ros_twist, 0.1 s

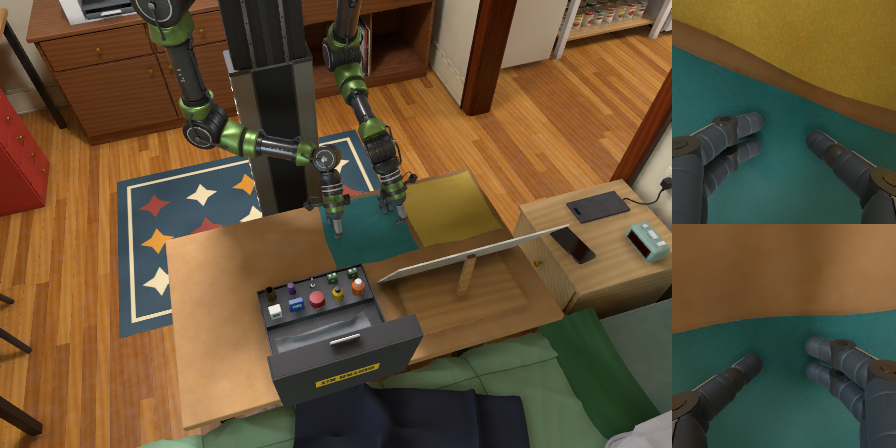R 324 70 19, -1 0 -100, -100 7 1, 34, tips 0 -26 145, 12 25 146, -12 25 147. L 331 251 19, -1 4 -100, 97 23 0, 35, tips 0 27 145, 12 -25 146, -12 -26 147. Base. Camera 1245 -159 1198, -61 15 -77, 29 96 -4

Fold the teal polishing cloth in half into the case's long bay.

right_twist: {linear: {x: -0.003, y: -0.001, z: 0.003}, angular: {x: 0.00, y: 0.00, z: 0.00}}
right_gripper: {position: 0.041}
right_thumb: {thumb_x: 0.000, thumb_y: 0.000, thumb_z: 0.000}
right_index: {index_x: 0.000, index_y: 0.000, index_z: 0.000}
right_middle: {middle_x: 0.000, middle_y: 0.000, middle_z: 0.000}
left_twist: {linear: {x: -0.006, y: -0.009, z: 0.003}, angular: {x: 0.00, y: 0.00, z: 0.00}}
left_gripper: {position: 0.041}
left_thumb: {thumb_x: 0.000, thumb_y: 0.000, thumb_z: 0.000}
left_index: {index_x: 0.000, index_y: 0.000, index_z: 0.000}
left_middle: {middle_x: 0.000, middle_y: 0.017, middle_z: 0.004}
cmd_vel: {linear: {x: 0.000, y: 0.000}, angular: {z: 0.00}}
